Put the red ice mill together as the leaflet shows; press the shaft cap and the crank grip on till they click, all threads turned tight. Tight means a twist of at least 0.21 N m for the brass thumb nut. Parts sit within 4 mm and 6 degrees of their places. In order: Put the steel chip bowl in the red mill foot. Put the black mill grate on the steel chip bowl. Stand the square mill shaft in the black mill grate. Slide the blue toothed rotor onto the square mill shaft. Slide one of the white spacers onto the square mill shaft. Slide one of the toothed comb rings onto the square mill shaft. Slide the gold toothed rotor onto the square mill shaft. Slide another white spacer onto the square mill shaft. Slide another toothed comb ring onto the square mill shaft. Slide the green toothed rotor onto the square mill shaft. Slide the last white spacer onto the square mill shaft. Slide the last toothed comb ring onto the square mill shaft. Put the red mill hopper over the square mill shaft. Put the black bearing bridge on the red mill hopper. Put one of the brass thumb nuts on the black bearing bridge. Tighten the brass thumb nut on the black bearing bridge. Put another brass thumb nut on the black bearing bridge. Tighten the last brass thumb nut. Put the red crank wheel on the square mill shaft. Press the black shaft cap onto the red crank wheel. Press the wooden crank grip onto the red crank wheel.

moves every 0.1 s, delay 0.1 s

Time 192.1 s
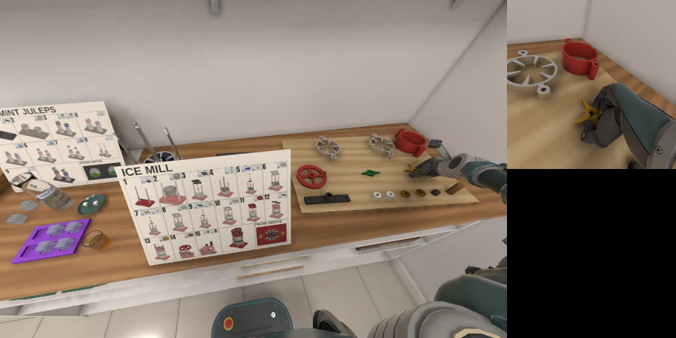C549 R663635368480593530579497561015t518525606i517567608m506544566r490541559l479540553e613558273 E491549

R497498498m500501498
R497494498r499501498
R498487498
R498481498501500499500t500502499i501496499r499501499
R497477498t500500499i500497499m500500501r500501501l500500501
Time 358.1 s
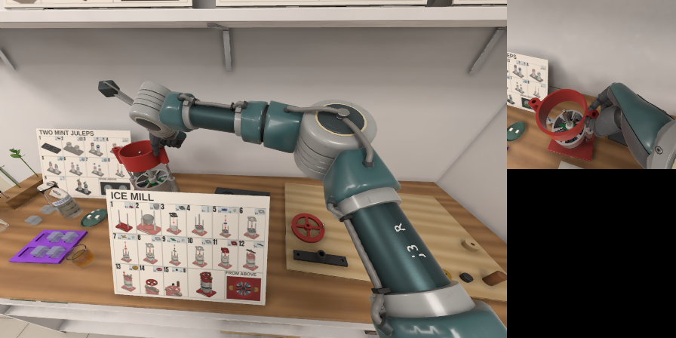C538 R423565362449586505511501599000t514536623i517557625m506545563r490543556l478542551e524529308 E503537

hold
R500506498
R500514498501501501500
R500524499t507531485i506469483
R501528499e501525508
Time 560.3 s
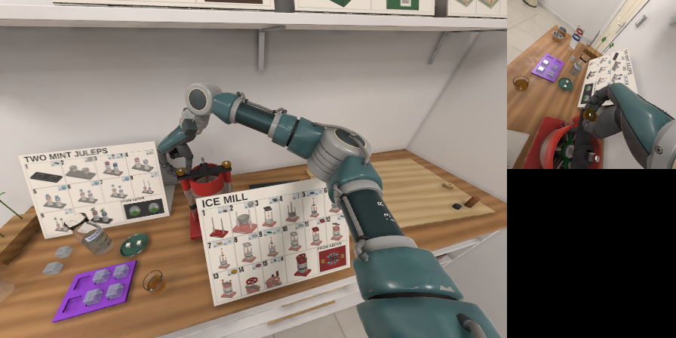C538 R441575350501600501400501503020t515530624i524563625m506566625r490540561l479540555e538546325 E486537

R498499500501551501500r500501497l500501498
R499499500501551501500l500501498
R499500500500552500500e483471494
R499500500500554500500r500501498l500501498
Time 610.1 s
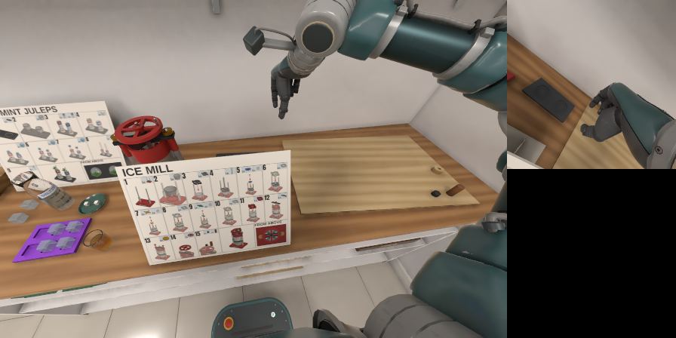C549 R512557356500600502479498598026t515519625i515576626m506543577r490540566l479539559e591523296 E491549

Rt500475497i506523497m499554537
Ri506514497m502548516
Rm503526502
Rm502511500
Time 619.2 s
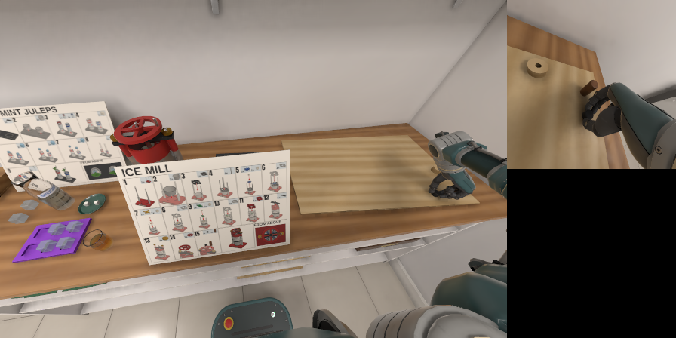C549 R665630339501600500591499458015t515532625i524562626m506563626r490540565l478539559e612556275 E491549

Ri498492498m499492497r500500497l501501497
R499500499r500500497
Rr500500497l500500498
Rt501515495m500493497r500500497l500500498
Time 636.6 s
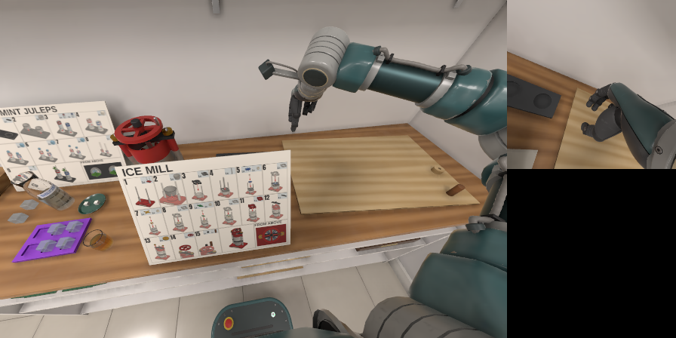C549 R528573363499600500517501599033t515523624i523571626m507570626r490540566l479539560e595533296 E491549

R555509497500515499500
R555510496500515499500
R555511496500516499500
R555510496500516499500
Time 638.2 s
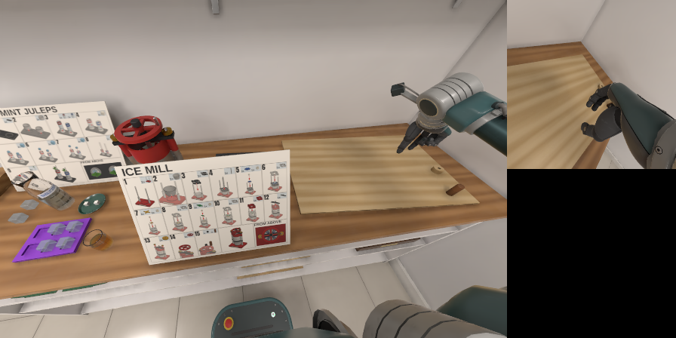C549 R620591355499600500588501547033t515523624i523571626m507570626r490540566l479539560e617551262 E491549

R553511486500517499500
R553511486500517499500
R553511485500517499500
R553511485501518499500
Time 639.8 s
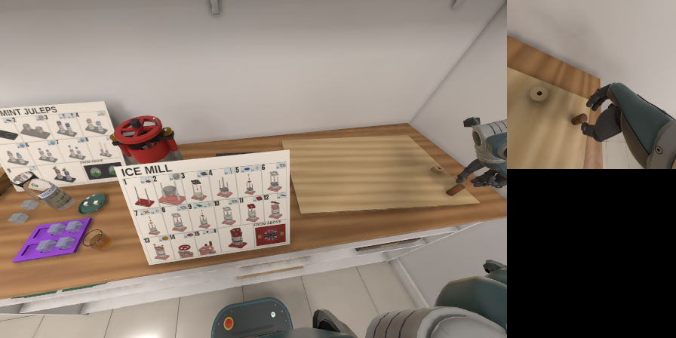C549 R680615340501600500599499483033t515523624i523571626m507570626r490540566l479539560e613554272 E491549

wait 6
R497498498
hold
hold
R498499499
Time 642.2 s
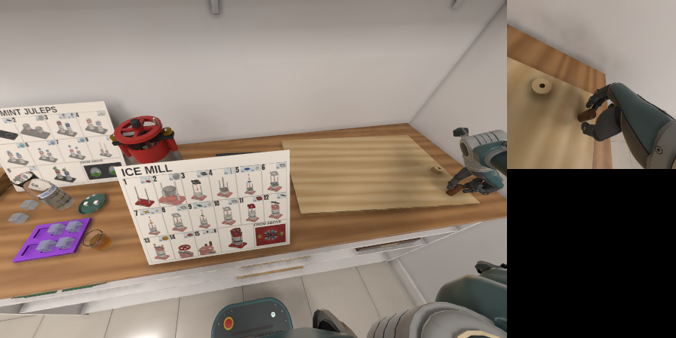C549 R679624340500600500599500483028t515525624i523568626m507568626r490540566l479539560e613557272 E491549

Rt500504500i500494500m500494500
Ri500494500m500494500
Rt500501500i500493499m500494499
Rt500503499i500497499m500498499
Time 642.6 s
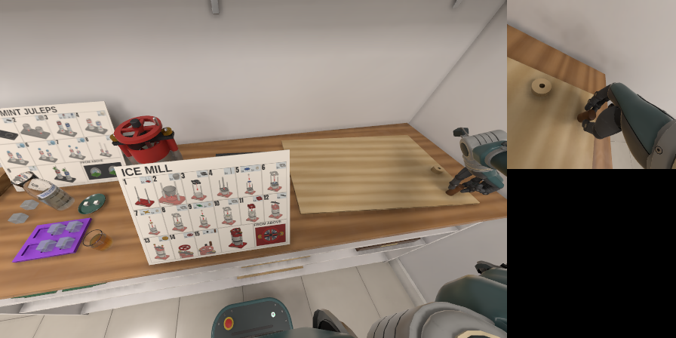C549 R680624340500600500599500483017t515529624i524561626m507561626r490540566l479539560e613556272 E491549

Rt501510497i499497498m499497498r500500498l500500498
Rt501516495i499496498m499496497r500500497l501500497
Rt501515496i499494498m499494497r500500497
Ri499492498r500500497l501501497
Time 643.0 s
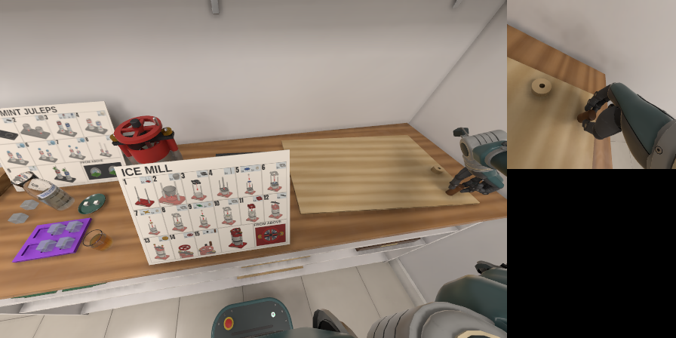C549 R679624340500600500599500483015t516530624i524560625m506560625r490540564l479539558e613556272 E491549

Rr500500497
R498500499r500500497l500500498
Rr500500497l500500498
hold
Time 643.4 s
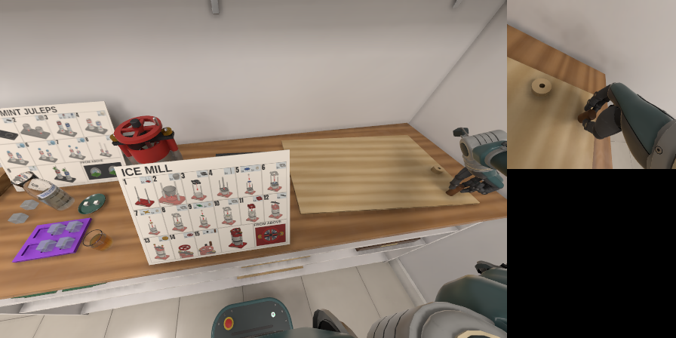C549 R679624340500600500599500483014t515531624i524559626m506560625r490540561l479540555e613557273 E491549

Rr500501497l500501498
R499500498
R499499498
R499497498r500501499l500501499
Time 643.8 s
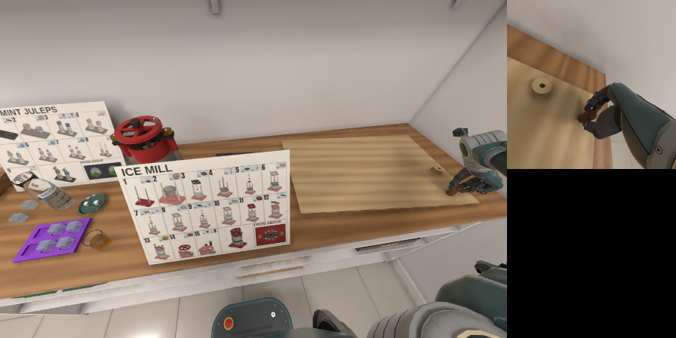C549 R680625340500600500599500483014t515531624i524559626m506560625r490541557l478541552e613557273 E491549

R499493499
R498487499
R498482498r499501499l500501499
R498480498
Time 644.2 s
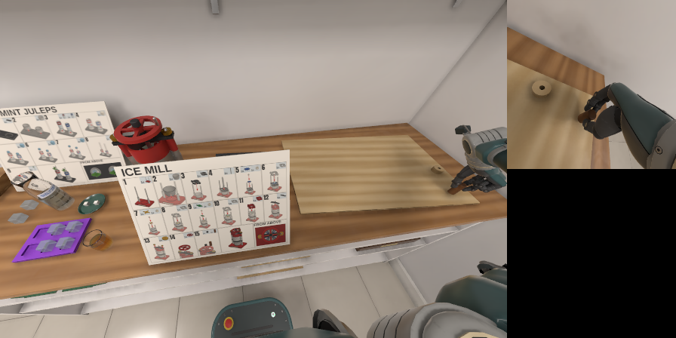C549 R679621340500600500599500483014t515531624i524559626m506560625r490542557l478542552e613556272 E491549

R499482498
R498489499
hold
hold
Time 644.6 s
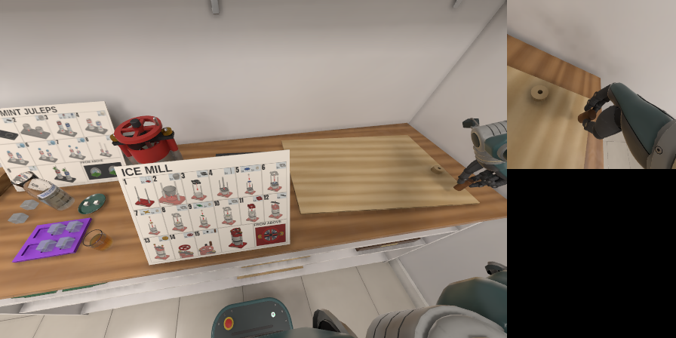C549 R679616340500600500599500483014t515531624i524559626m506560625r490542556l478542551e614555271 E491549

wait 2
R498488499
R496477499
R487465501501497500500
R476462503500494500500
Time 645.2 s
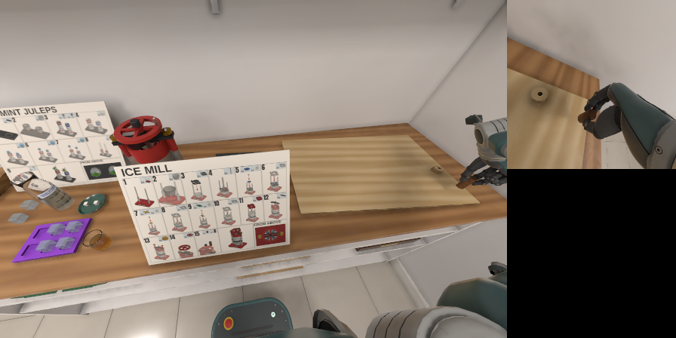C549 R679612340500600500599500483014t515531624i524559626m506560625r490542556l478542551e614554270 E491549

R463466506500490500500
R453474509500487500500i498492497m501494498r500501500
R447479510500485500500
R445481510500485500500
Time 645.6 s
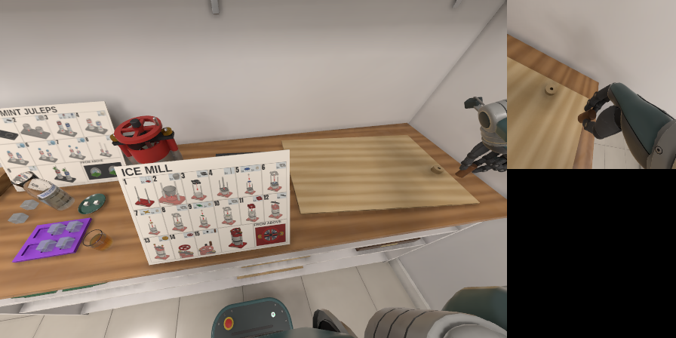C549 R666599343501600501600499496014t515531624i524559626m506560625r490542556l478542551e616553262 E491549

R445482510500485501500
R446482511500485501500
R446482512500485501500
R445483513499485501500
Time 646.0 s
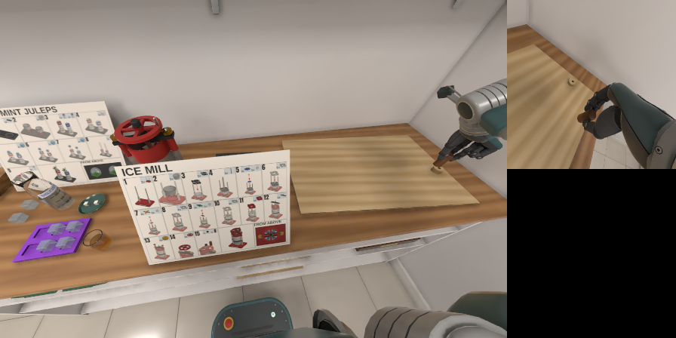C549 R644591347501600501599499517014t515530624i524559625m507560625r490543556l478542551e617552259 E491549

R445483513500485501500
R446483514500485500500
R446483515500485500500
R446484516500486501500
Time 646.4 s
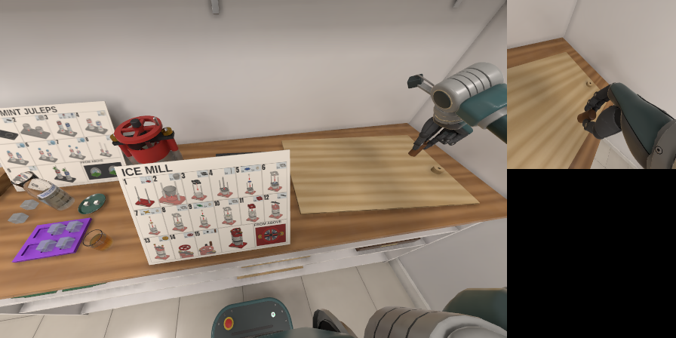C549 R622584353500600501593499537014t515530624i524559625m507560625r490543556l478542551e616552263 E491549

R446485516500486501500
R447485517500486501500
R446485517500486500500e489486524
R446486517500486500500e488483524
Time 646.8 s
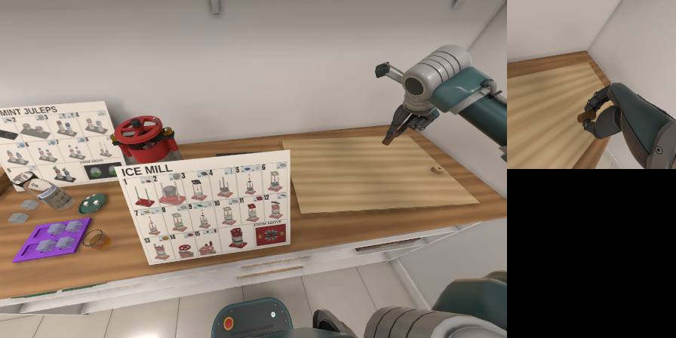C549 R600578360500600501583500555014t515530624i524559625m507560625r490543556l478542551e613550272 E491549

R446486516500487500500
R446487514500487501500
R445486512500486501500
R445486509500486501500
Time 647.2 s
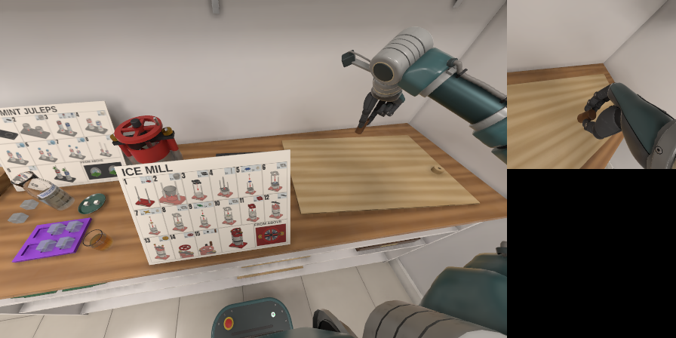C549 R578573367500600501571500570014t515530624i524559625m507560625r490543556l478542551e608544283 E491549

R444486506500487500500
R444486504501487500500e481488522
R443487502501486501500
R444487499500487501500
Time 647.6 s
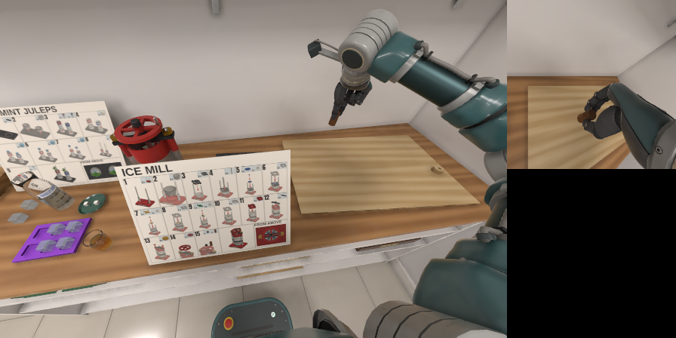C549 R556567370499600501557500582014t515530624i524559625m507560625r490543556l478542551e600540293 E491549

R444487497500487501500
R444488495500487500500
R443488493500487500500e476490519
R443488491500488501500e474488518
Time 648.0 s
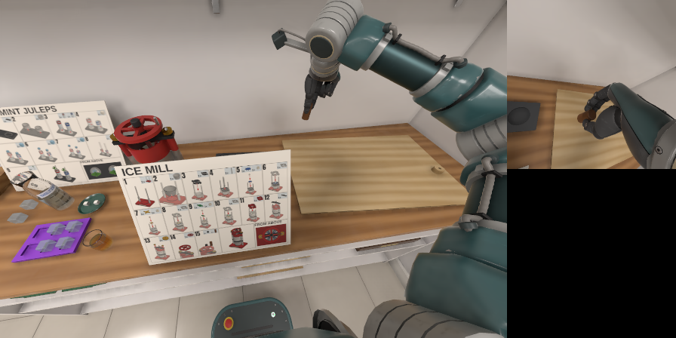C549 R533562370499600501540500592014t515530624i524559625m507560625r490543556l478542551e590536302 E491549

R444488491500488501500e473489517
R444488491500487500500e471491517
R444488491500487500500e469491517
R443488490500487501500e467491516
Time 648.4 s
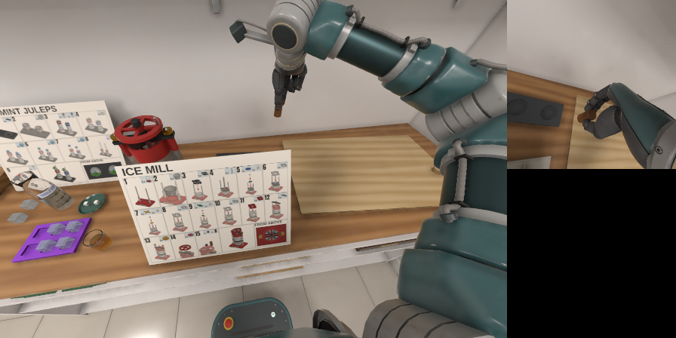C549 R511557366498600500523500597014t515530624i524559625m507560625r490543556l478542551e578531309 E491549

R444489490500487501500e466491514
R444489490500487501500e465492512
R444489490501487501500e463492511
R444489489501487501500t502513496e462493510
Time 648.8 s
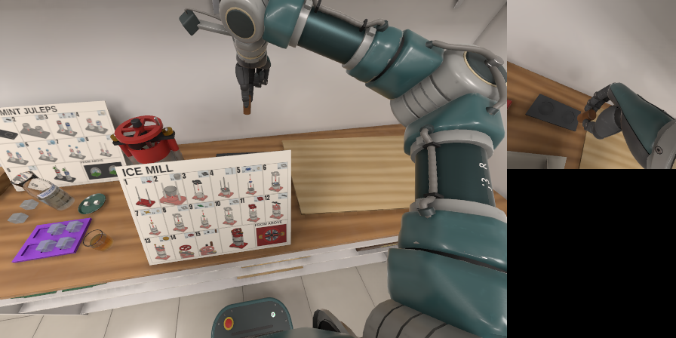C549 R488553363498600500505500600014t515530624i524559625m507560625r490543556l478542551e564527315 E491549

R444489489500487500500e461493508
R444490489500486500500e460493506
R444490489500486501500
R444490489500486501500
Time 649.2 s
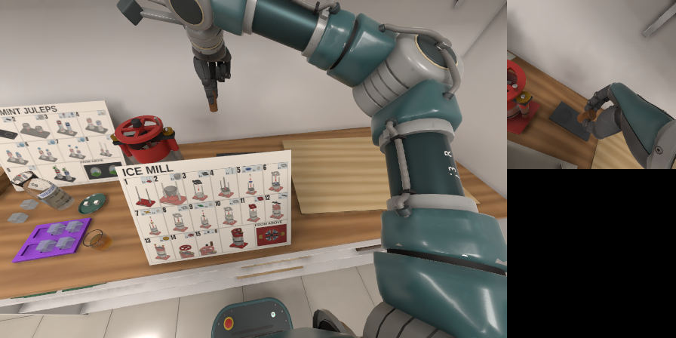C549 R465549359498600499486500599014t516530624i524559625m507560625r490543556l478542551e548524318 E491549

R444490489500486501500
R444491489500487501500
R446493489501487501500
R451498490501488500500e461498494
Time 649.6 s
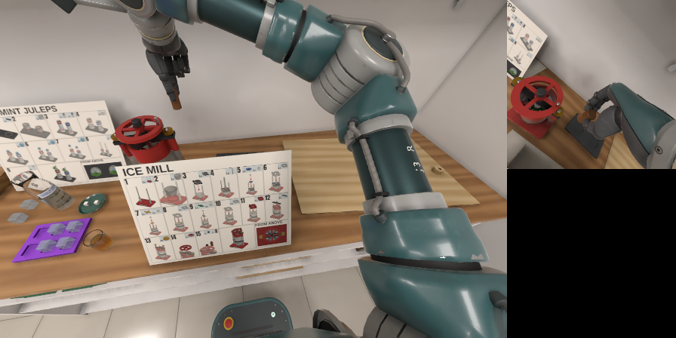C549 R442545355498600498467501594014t516530624i524559625m507560625r490543556l478542551e530522319 E491549

R468508493501492500500
R485514497
R498512499500499501500
hold
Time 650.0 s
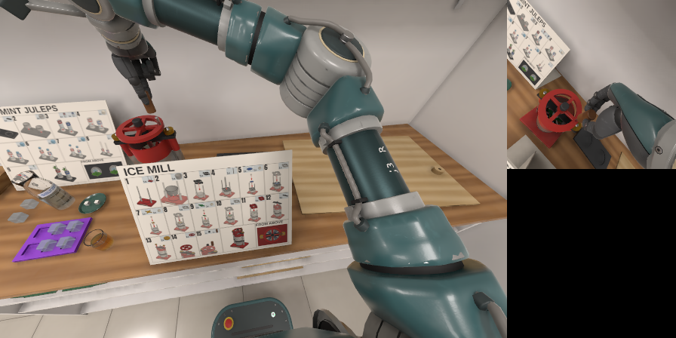C549 R429547353498600499456500590014t516530624i524559625m507560625r490543556l478542551e520523317 E491549

R501500499500500501500
hold
hold
hold
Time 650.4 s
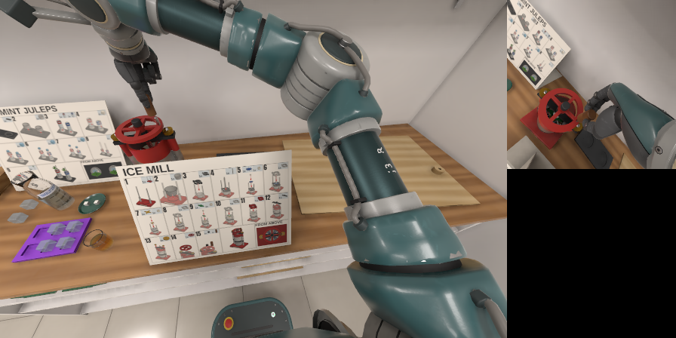C549 R429548353497600499456500590014t516530624i524559625m507560625r490543556l478542551e520524318 E491549

hold
hold
hold
R501500499
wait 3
R500502499
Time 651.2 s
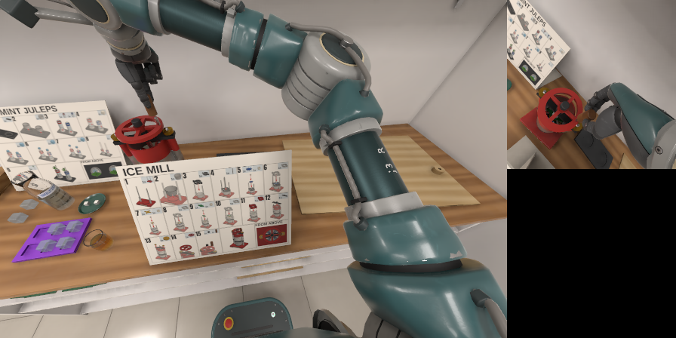C549 R429548353497600499456500590014t516530624i524559625m507560625r490543556l478542551e520524318 E491549

R500505500
R501506500501500500500
R500505499
R500504498
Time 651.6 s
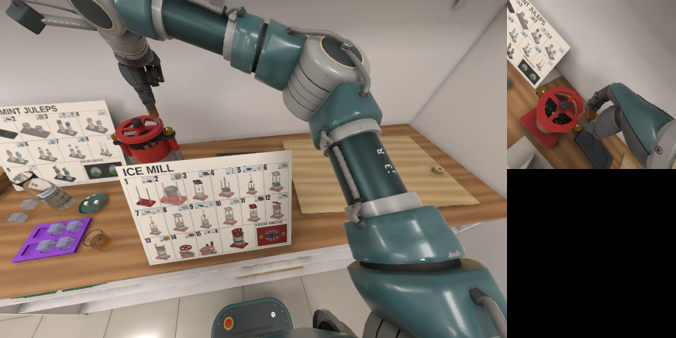C549 R429550353497600499456499590014t516530624i524559625m507560625r490543556l478542551e521525318 E491549

R499505499
R500506499
R500507499
hold
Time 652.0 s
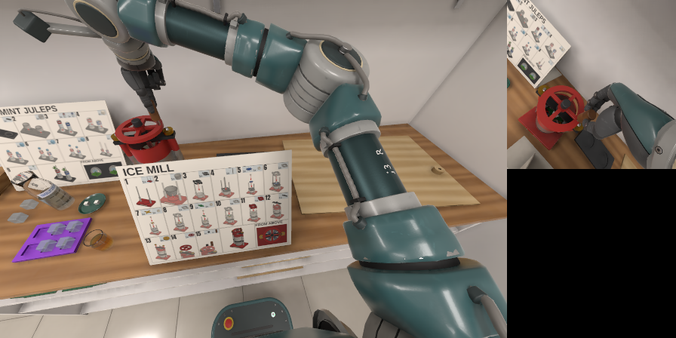C549 R429553353497600499456499590014t516530624i524559625m507560625r490543556l478542551e521526319 E491549

hold
hold
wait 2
R498505499500501499500t502521493i497488495m499490495
R498509498501501498500t503526490i497485494m499488494
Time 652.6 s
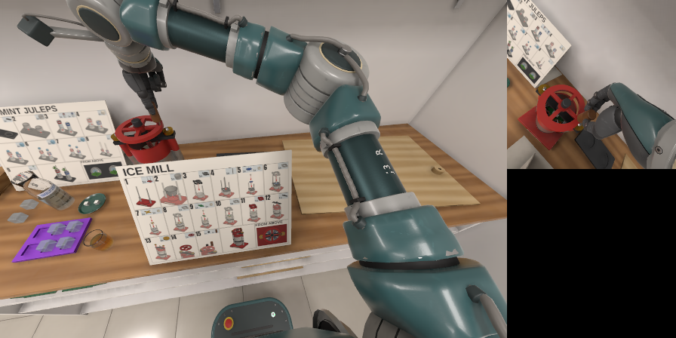C549 R429553353497600499456499590014t516530624i524559625m507560625r490543556l478542551e521527319 E491549

R498512498t503527490m499488494
R499510498501500499500
R499509499500500499500
R499509499
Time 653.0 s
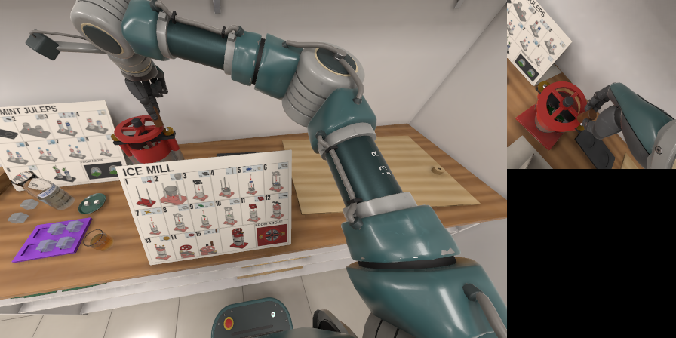C549 R429557353499600501456499590013t516531624i524559625m506559625r490543556l478542551e521528319 E491549

R498511499
R498512498
hold
R497510498
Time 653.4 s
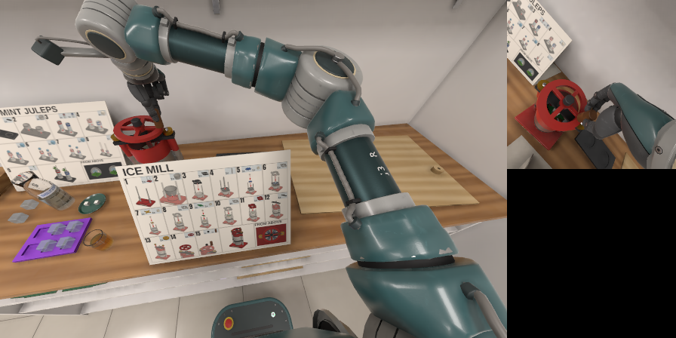C549 R429559354499600501457499590013t515531624i524558625m506559625r490543556l478542551e520529320 E491549

hold
hold
hold
hold
